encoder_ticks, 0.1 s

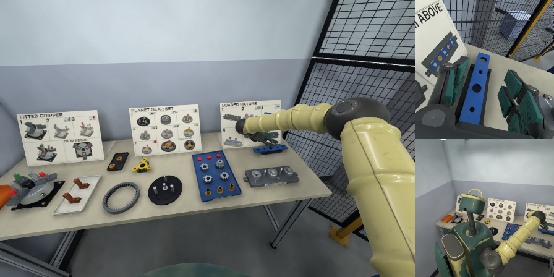R joints 107 -2 42 70 75 86 128, 957 -38 95, 47 -71 -53, -83 -55 1, 59. Torso joints 653. Head 23 37. Camera 130 34 656, 74 31 -60, 39 -92 0
3269,2023,2531,2841,2907,3022,3499,59,653,2309,2466

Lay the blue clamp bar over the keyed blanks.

3264,2023,2529,2835,2904,3018,3498,59,652,2309,2466
